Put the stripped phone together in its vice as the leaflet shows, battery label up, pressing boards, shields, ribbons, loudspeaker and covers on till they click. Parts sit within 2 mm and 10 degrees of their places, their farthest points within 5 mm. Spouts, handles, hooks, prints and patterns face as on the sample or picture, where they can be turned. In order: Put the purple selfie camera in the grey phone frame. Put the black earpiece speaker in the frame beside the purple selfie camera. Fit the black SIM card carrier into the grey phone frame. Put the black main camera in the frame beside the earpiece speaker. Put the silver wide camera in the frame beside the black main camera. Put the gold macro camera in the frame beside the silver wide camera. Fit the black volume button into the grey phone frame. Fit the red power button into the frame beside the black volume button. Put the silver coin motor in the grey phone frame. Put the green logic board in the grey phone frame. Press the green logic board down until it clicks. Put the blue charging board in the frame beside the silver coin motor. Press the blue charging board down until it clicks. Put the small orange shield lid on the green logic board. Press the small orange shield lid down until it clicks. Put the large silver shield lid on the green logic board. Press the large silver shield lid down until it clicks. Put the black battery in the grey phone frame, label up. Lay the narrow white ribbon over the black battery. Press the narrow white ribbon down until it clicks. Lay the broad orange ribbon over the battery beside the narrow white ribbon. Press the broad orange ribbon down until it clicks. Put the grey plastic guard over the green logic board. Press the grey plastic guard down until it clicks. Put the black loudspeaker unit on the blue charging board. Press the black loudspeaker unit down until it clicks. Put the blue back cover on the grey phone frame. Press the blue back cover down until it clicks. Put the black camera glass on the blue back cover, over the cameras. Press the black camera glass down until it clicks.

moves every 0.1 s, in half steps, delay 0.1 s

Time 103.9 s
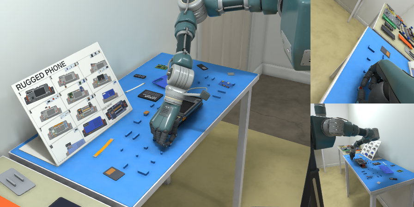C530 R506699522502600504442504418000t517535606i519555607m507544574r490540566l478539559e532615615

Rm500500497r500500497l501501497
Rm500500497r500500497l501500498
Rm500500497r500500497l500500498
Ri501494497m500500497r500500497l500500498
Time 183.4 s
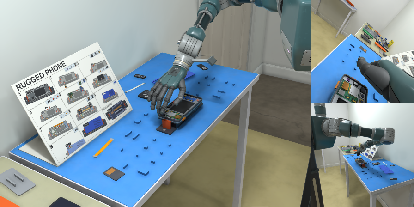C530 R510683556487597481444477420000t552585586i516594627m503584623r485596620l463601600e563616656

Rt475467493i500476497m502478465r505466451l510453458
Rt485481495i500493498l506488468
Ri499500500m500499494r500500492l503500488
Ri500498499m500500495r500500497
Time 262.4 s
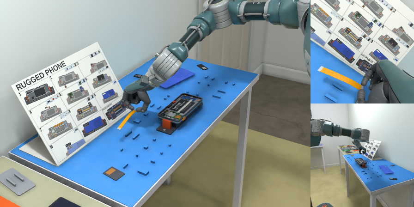C530 R480683550491599494415496552002t518534606i518558607m506544568r490541560l479540555e555617603

R576502552494506502500e569494564
R576502552492504503500e573492559
R577502553492504503500
R577504553492504503500
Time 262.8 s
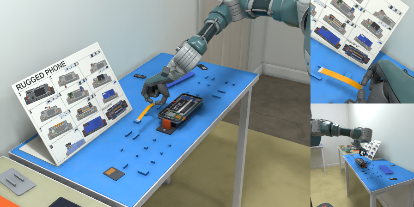C530 R496683562488599489417496555002t518534606i518558607m506544568r490541560l479540555e569615616

R576504552492504503500
R576502552492504503500
R576504552495504503500
R576510552495504503500
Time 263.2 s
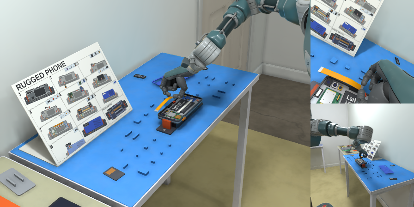C530 R512684573485598484419497558002t518534606i518558607m506544568r490541560l479540555e588613627

R566522544494504502500
R546536531
R526536516
R511520505
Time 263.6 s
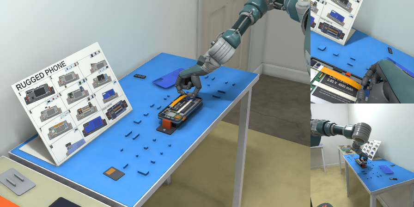C530 R523689581484597481420498560002t518534606i518558607m506544568r490541560l479540555e604610631

hold
hold
R499500498500498500500
R499502498
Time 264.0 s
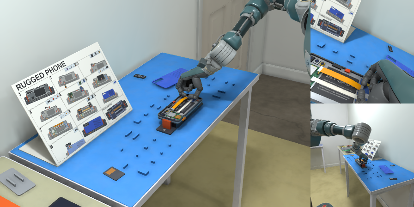C530 R524690582484597481420498560002t518534606i518558607m506544568r490541560l479540555e605610631

R499502498500496503500
hold
R500502497
hold
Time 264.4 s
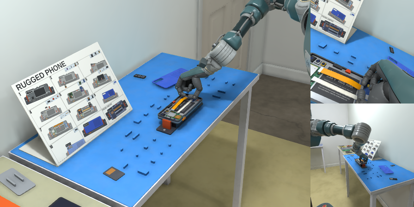C530 R524690582483597480419498558002t518534606i518558607m506544568r490541560l479540555e605610631

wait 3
R502502499502498499500
R502502499503498498500
R500504497505500497500
R500502497505500497500
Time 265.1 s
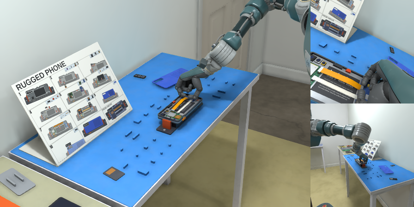C530 R524691582484597481418498557002t518534606i518558607m506544568r490541560l479540555e605610631

R500502497505500497500
R500500497505500497500
hold
hold
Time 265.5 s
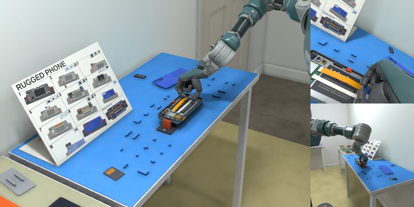C530 R524691582487598484418498557002t518534606i518558607m506544568r490541560l479540555e603611631

hold
R502502499503500498500
R502502499508500497500
R499502498509500496500
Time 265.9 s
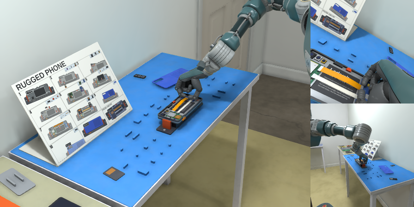C530 R524691582488598486418498557002t518534606i518558607m506544568r490541560l479540555e602611631

R500502497508500494500
R502502499508500494500
R502502499508500494500
R500502497508500494500e484496499
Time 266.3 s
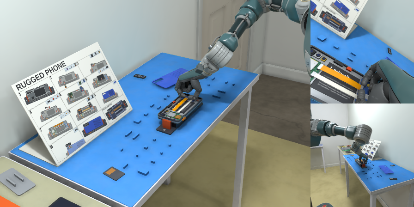C530 R524691582492599492418498557002t518534606i518558607m506544568r490541560l479540555e600612630

R500502497507500495500
hold
R502502499502500499500
R502502499
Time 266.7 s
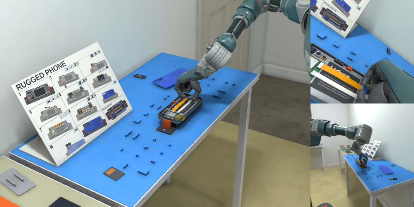C530 R524691582494600496418498557002t518534606i518558607m506544568r490541560l479540555e597612629

hold
hold
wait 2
R502504499
hold
